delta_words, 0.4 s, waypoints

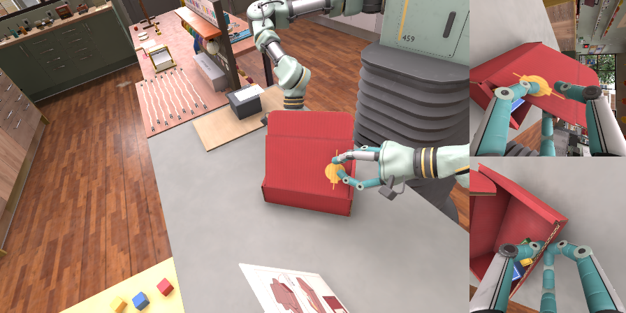R 50 595 597, -16 89 -44, 31 46 83, 1, tips 0 -12 143, 5 5 141, -5 5 140. L 148 486 428, -80 34 49, -48 -85 -20, 27, tips 0 20 145, 17 -14 146, -18 -12 144. Base. Camera 650, -16 68 72, 97 23 0

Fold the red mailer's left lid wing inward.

R right 35 up 1 away 25 cw 8 open 25t500525482i474483475m526483475 L left 8 up 5 away 3 tipaway 1 cw 1 tipright 1 close 27t500480490i475519483m524516485 B500500500
